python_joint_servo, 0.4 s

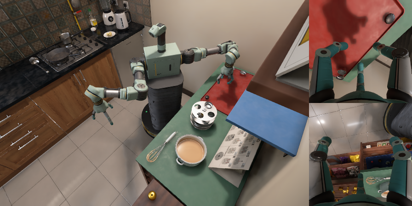R joints 98 -4 74 94 31 134 -52, 426 -484 189, 0 0 -100, 0 100 0, 142, tips 0 -82 147, 71 41 147, -71 41 147. L joints 96 98 -72 130 -128 138 -95, 254 461 153, 0 0 -100, 24 -97 0, 69, tips 0 43 146, 37 -21 146, -37 -21 146. Torso joints 245. Base. Camera 1110 -201 1069, -63 6 -77, 17 98 -6
right.servo_j([1.703, -0.075, 1.295, 1.640, 0.548, 2.340, -0.901])
right.gripper.move(0.142)
right.move_thumb(0.000, -0.082, 0.147)
right.move_index(0.071, 0.041, 0.147)
right.move_middle(-0.071, 0.041, 0.147)
left.servo_j([1.673, 1.711, -1.264, 2.265, -2.235, 2.414, -1.660])
left.gripper.move(0.069)
left.move_thumb(0.000, 0.043, 0.146)
left.move_index(0.037, -0.021, 0.146)
left.move_middle(-0.037, -0.021, 0.146)
torso.move(0.245)
base.move(0.000, 0.000, 0.000)

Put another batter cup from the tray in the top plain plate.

right.servo_j([1.702, -0.074, 1.294, 1.637, 0.548, 2.341, -0.900])
left.servo_j([1.601, 2.073, -1.316, 2.183, -2.247, 2.273, -1.952])
left.gripper.move(0.070)
left.move_index(0.037, -0.022, 0.147)
left.move_middle(-0.037, -0.022, 0.147)
